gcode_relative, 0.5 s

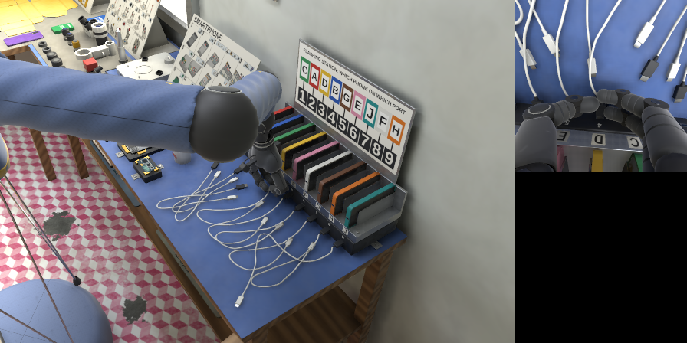R 764 -398 26, 15 -2 -99, -1 100 -2, 2, tips 0 -15 159, 15 3 158, -15 16 161. Base. Camera 107 -1206 1001, 45 60 -66, 81 -59 1

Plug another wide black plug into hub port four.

G91 G1 X1.6 Y-0.5 Z-0.8 A0.0 B0.0 C0.0 S0.0
